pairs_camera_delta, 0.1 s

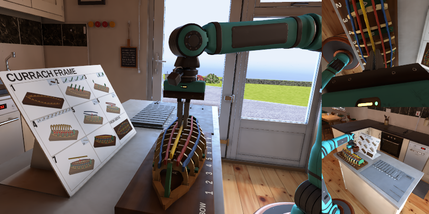R 63 44 624, -3 97 23, -98 -8 19, 4. Camera 309, 3 -97 -23

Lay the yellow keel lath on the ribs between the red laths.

position x=+0 y=+3 z=+0 rotation rx=-0.1 ry=-0.1 rz=+0.1 grip=-4
